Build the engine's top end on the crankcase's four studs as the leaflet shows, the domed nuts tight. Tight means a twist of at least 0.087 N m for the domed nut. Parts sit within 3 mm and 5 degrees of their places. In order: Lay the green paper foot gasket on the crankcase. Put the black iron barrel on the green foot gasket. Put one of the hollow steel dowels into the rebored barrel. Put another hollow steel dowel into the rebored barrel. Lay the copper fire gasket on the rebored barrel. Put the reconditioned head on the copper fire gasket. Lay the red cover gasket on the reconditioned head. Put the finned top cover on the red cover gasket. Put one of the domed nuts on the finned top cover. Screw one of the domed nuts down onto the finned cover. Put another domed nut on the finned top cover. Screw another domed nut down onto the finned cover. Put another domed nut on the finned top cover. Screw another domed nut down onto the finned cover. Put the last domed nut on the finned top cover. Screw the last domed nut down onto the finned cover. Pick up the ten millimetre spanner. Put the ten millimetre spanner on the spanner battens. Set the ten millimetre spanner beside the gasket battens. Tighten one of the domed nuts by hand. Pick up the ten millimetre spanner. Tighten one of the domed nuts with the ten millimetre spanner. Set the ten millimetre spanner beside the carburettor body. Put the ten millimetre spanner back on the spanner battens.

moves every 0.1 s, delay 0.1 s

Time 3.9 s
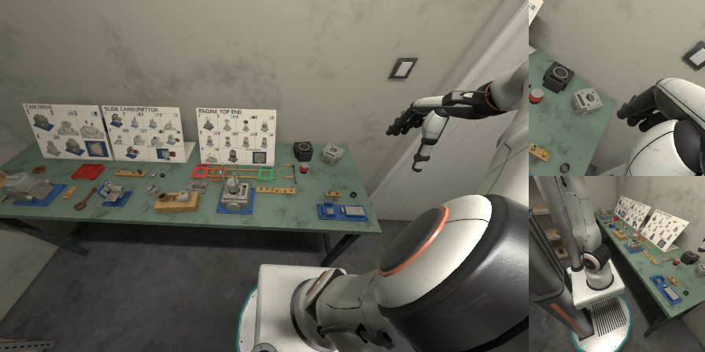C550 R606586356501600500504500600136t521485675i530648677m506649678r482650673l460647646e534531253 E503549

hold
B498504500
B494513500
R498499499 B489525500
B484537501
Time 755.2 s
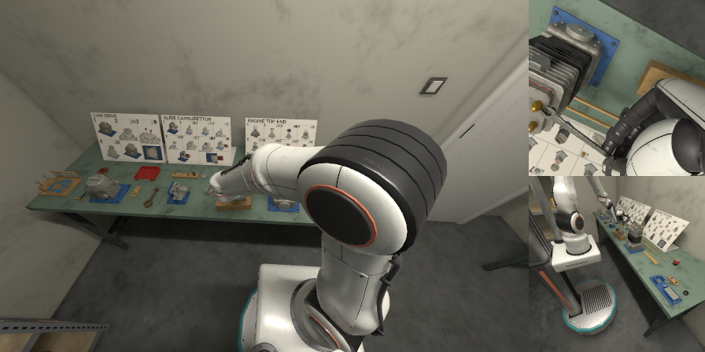C550 R487647387520515597492599486000t521556675i533575677m510576677r485561579l469560572e525534277 E503549

Ri498490496m501485492
R502501497
R502502497
R504502496
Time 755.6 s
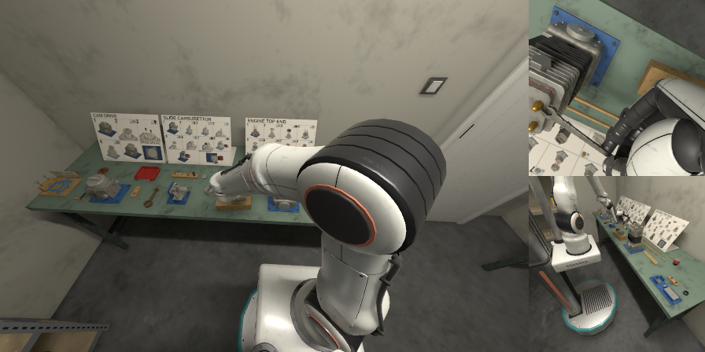C550 R487647387520515597492599486000t521557676i534575678m508576677r485561579l469560572e525534277 E503549

R505501496
R506500496
hold
R506500497
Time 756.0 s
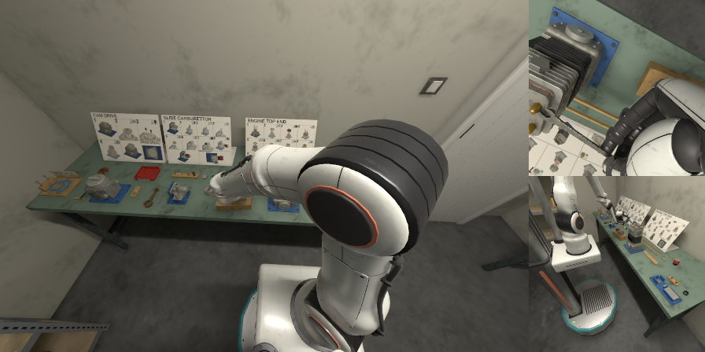C550 R487647386520515597492599486000t520556676i534575677m509576678r485561579l469560572e525533276 E503549

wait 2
R504501499
R502501500
R500500501
R498500501
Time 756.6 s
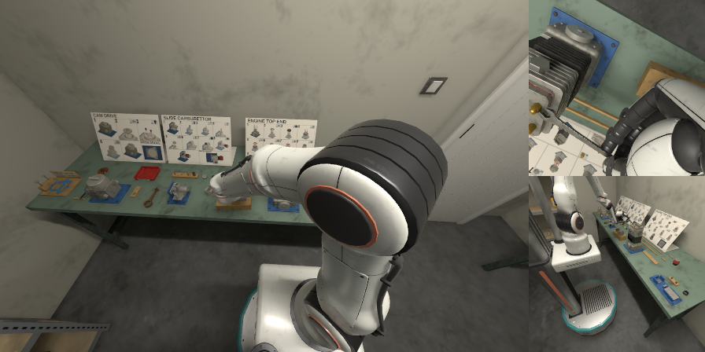C550 R487648386520515597492599486000t520556676i534575677m509576678r485561579l469560572e525534276 E503549

hold
hold
hold
hold
hold
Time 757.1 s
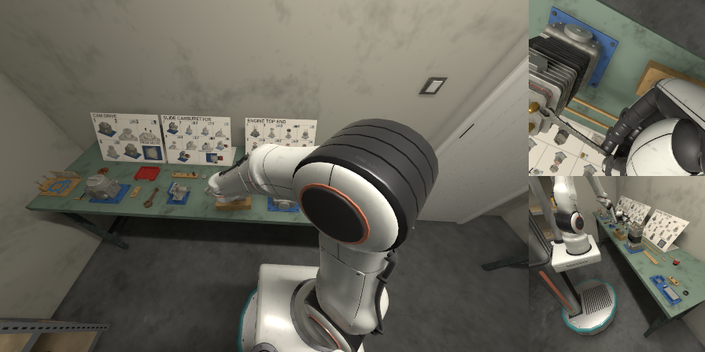C550 R486648386520515597492599486000t521557676i534575678m509576678r485561579l469560572e523534277 E503549

R500499500
hold
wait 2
R501501499
R501502499
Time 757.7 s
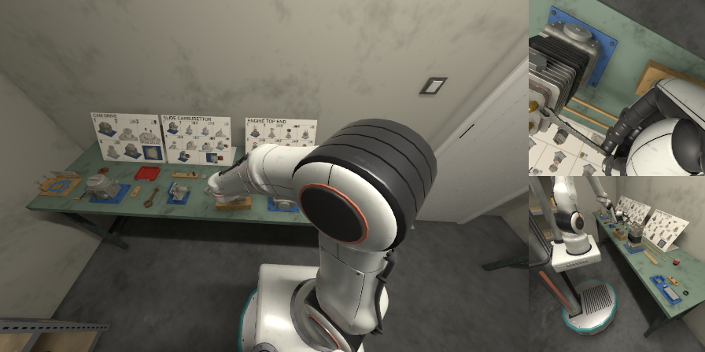C550 R486648386520516597492599486000t521557676i534575678m509576678r485561579l469560572e523534277 E503549

R501502499
R501502500i498490496m498485492
hold
hold
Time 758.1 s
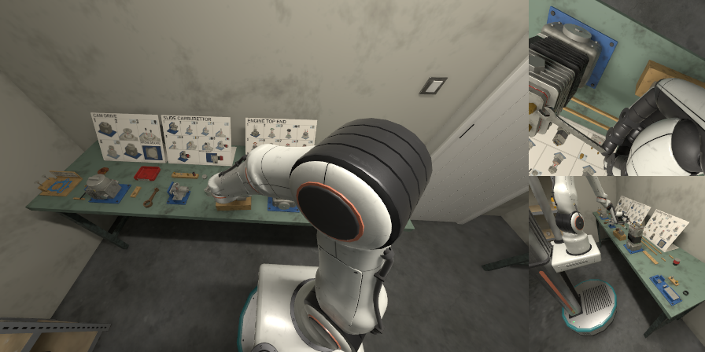C550 R486649386520516597492599486000t521561674i533573677m508574676r485561579l469560572e523534278 E503549

R501499499
hold
hold
Rt503521492i497491497m502487494
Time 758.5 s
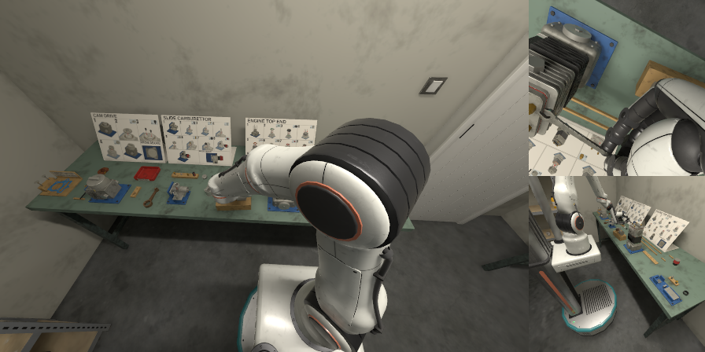C550 R486649386520515597492599486000t519559675i534574677m506574676r485561579l469560572e523534278 E503549

Rt502516495i498494498m502490495
R502499500i498493497m501489494
Ri498492497m499488494
Rt501517493i498492497m499487493
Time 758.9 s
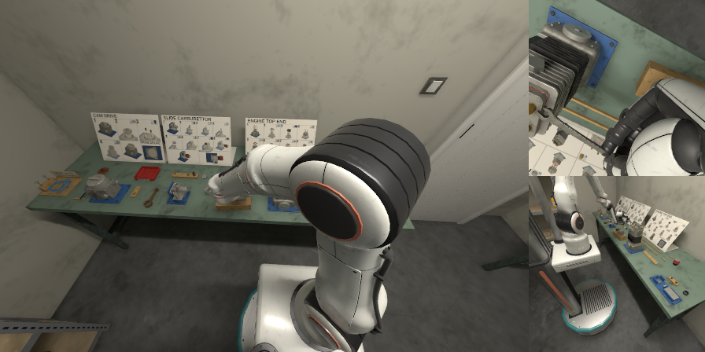C550 R486649387520515597492599486000t521560675i533573677m509573677r485561579l469560572e523534278 E503549

Rt501518493
Rt501520492i498491496m498487493
R500498499t500517493i498493497m498489494
R499497500t500516495i498494498m498489495
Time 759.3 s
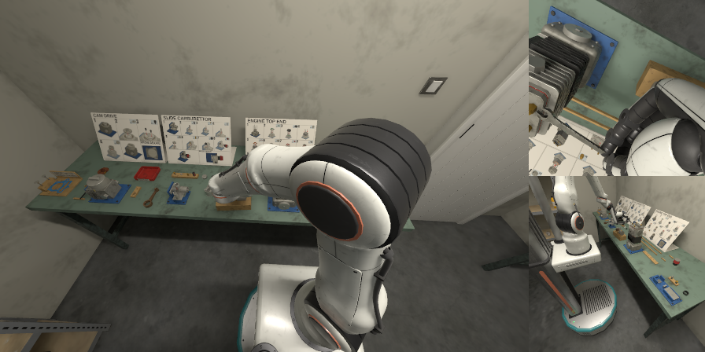C550 R486649387520516597492599486000t522559675i534573677m510572677r485561579l469560572e523534278 E503549

R499496500500499500500t500515495i498494498m499490495
R501497500500498500500t499514495m499491495
R503497499500496501500m499490495
R505497498500494502500
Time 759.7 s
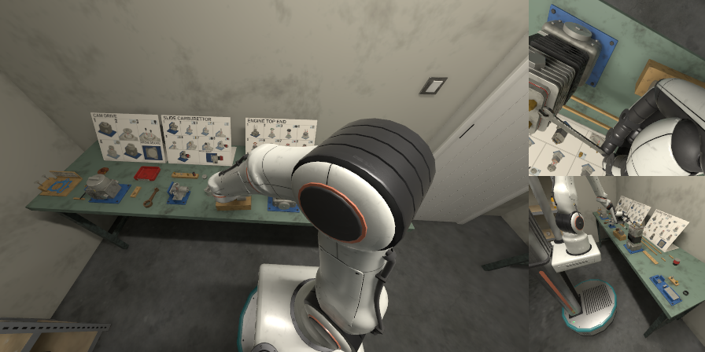C550 R485648387519516597493599486000t522559676i533573678m509572677r485561579l469560572e523534277 E503549

R505498498500495501500i499494498m499492496
hold
R501500499500499500500
hold
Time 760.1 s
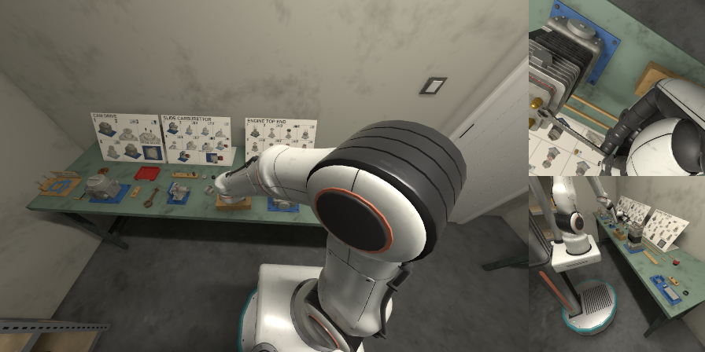C550 R486647386513516598492599485000t522557676i534574678m509573677r485561579l469560572e526533275 E503549

Rt497511497i499496499m499493497
Rt498508497i499497499
hold
R501500499501500500500t499509497
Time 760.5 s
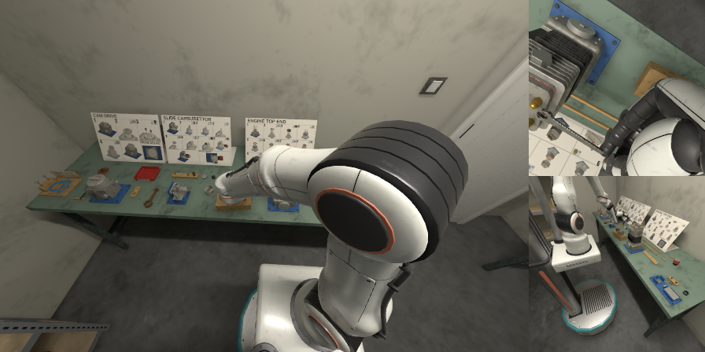C550 R486648386512516598492599485000t521558676i534573678m508572677r485561579l469560572e527533275 E503549

R501500499503500500500
R502500498505500500500
R502500498507500499500t500510497i499496499
R501501497507499499500t502512496i498494498
